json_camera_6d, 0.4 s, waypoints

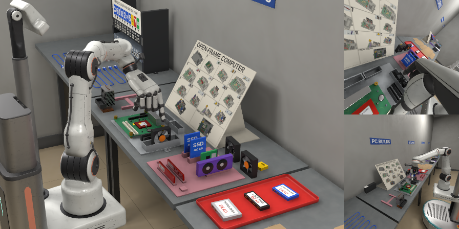R -97 -8 2295, 1 90 45, 76 28 -58, 98, tips 21 -16 175, 22 145 177, 9 62 105, -14 57 94, -30 56 84. Base. Camera 1888, 0 -91 -42
{"arm": {"position": [-0.097, -0.008, 2.295], "rotation": [0.644, -0.347, 0.682, 0.765, 0.280, -0.580], "gripper": 0.098, "thumb": [0.021, -0.016, 0.175], "index": [0.022, 0.145, 0.177], "middle": [0.009, 0.062, 0.105], "ring": [-0.014, 0.057, 0.094], "little": [-0.030, 0.056, 0.084]}, "base": [0.000, 0.000, 0.000]}

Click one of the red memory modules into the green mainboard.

{"arm": {"position": [-0.043, 0.036, 2.151], "rotation": [0.785, -0.268, 0.558, 0.619, 0.332, -0.712], "gripper": 0.098, "thumb": [0.021, -0.016, 0.176], "index": [0.022, 0.149, 0.176], "middle": [0.009, 0.062, 0.105], "ring": [-0.014, 0.057, 0.093], "little": [-0.030, 0.056, 0.084]}, "base": [0.000, 0.000, 0.000]}
